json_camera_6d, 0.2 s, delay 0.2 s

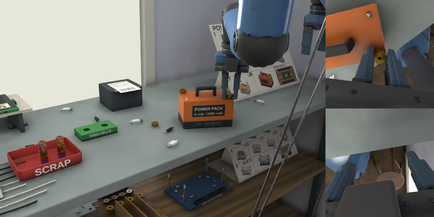R 541 -212 1193, 0 93 36, 80 -22 56, 94. L 200 -44 992, 0 94 35, 96 10 -26, 22. Base. Camera 417, 0 -93 -36
{"right": {"position": [0.541, -0.212, 1.193], "rotation": [-0.603, -0.285, 0.745, 0.798, -0.216, 0.563], "gripper": 0.094}, "left": {"position": [0.200, -0.044, 0.992], "rotation": [0.273, -0.340, 0.900, 0.962, 0.097, -0.256], "gripper": 0.022}, "base": [0.000, 0.000, 0.000]}

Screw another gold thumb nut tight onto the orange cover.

{"right": {"position": [0.541, -0.212, 1.193], "rotation": [-0.603, -0.285, 0.745, 0.798, -0.216, 0.563], "gripper": 0.094}, "left": {"position": [0.200, -0.044, 0.992], "rotation": [0.307, -0.336, 0.890, 0.952, 0.110, -0.287], "gripper": 0.012}, "base": [0.000, 0.000, 0.000]}
